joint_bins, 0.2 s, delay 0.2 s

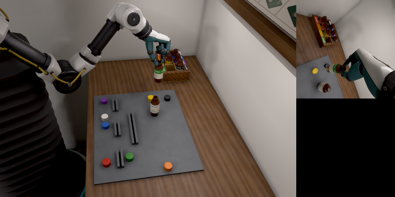R joints 31 1 102 -9 -93 -17, 550 -287 212, 4 -32 -95, 99 12 0, 7, tips 15 30 124, 16 59 125, 7 45 62, -10 42 56, -22 42 51. Torso joints 447. Base. Camera 59 -920 735, 43 61 -67, 83 -55 3

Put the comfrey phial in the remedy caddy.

145 120 91 127 149 125 0 128 128 128 128 128 128 128 128 128 128 128 128 128 128 128 128 128 128 128
